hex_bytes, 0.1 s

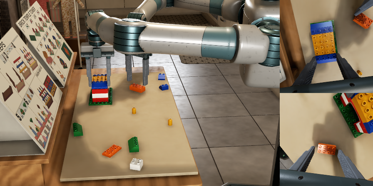R -23 651 1592, 0 100 0, -80 0 60, 75. L -174 614 1478, -1 100 0, 100 1 5, 62. Base. Camera 711, -1 41 91, 100 2 0

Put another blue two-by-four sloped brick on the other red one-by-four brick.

8008008008008008006958007FE813800800800A14800800800
